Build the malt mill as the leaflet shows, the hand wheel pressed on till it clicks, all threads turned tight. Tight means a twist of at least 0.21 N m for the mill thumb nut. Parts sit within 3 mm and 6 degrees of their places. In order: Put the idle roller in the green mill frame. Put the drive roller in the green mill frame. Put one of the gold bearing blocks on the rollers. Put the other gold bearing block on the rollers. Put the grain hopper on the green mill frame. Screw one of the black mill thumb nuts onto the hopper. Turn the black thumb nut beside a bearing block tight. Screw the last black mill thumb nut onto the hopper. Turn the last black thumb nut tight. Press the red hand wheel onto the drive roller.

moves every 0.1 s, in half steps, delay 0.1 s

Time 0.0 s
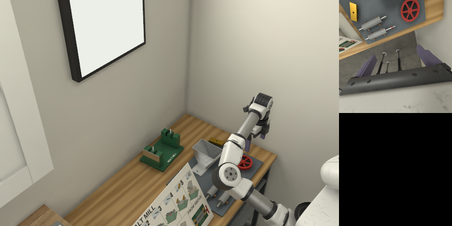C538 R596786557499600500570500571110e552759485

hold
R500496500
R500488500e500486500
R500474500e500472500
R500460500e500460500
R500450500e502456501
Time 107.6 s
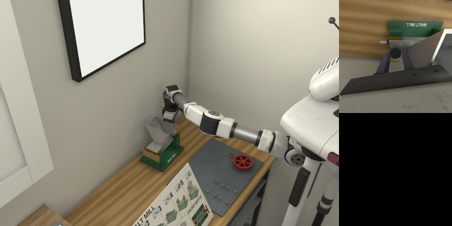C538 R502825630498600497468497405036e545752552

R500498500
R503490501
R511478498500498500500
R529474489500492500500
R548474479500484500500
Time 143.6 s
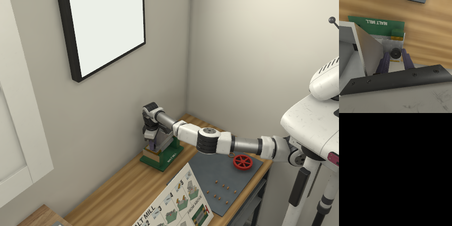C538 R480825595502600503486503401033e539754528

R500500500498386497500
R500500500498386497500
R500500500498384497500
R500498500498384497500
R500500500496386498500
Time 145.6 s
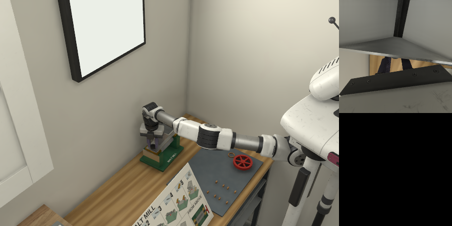C538 R480825595502600503596499474026e540750529

R500500500503612505500
R500500500503612505500
R500500500505612504500
R500500500504612502500
R500500500505614504500
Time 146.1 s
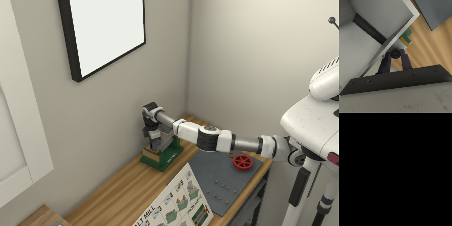C538 R480825595502600502530502405026e539752529

R500500500505614504500
R500500500505612504500
R500500500504612502500
R501500502506612501500
R501500502506612501500
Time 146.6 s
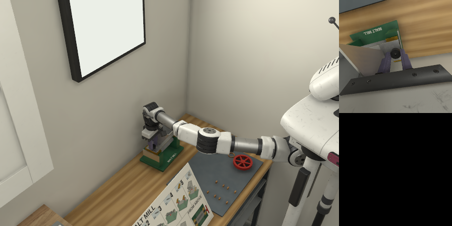C538 R480825595501600502435502424026e539754528

R501500502506612501500
R501500502504614502500
R501500502502614503500
R501500502502614503500
R500500500501608502500
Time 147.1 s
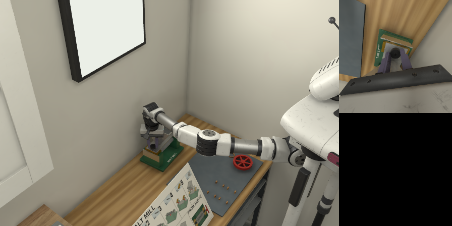C538 R480825595501600503401501513026e539756527

R500500500501572502500
hold
R500500500500508500500
hold
hold
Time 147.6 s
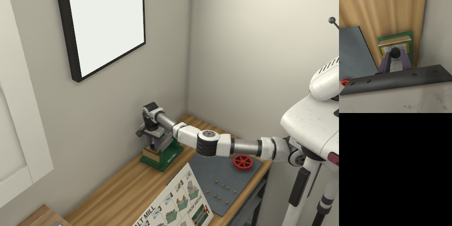C538 R480825595502600503414500551027e539757527

R500500500500502500540
R500500500500502500540
R500500500500502500540
R500500500500502500540
R500500500500502500540
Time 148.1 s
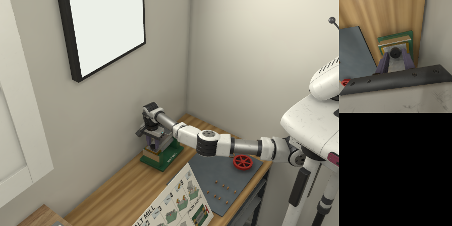C538 R480825595502600503414500552042e539757527

R500500500500500500540
R500500500500500500540
R500500500500500500540
R500500500500500500539
hold
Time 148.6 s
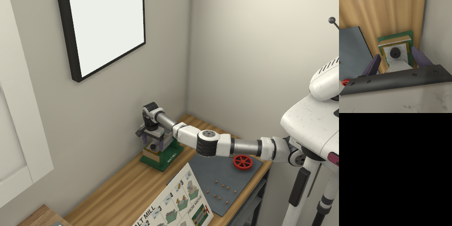C538 R480825595502600503415500552092e539757527

hold
hold
hold
R502490496
R506478491
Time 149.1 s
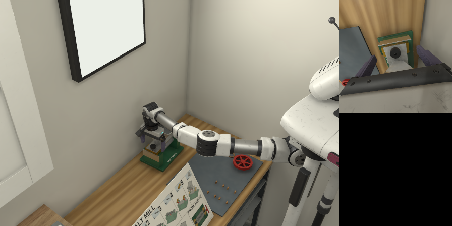C538 R480825595502600503415500552110e539757527

R520468478
R539468464502500499500
R557470448509502495500
R572472441517506489500
R585482440523508484500
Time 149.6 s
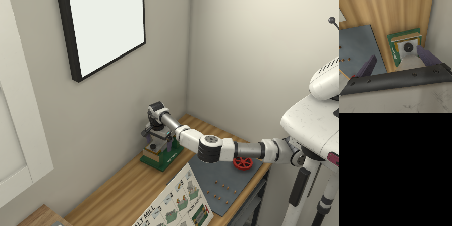C538 R489818587503600506415499553110e539752513

R597494447525510480500
R606510463527510479500
R611522478529510478500
R613528493527510479500
R614532505524510478500
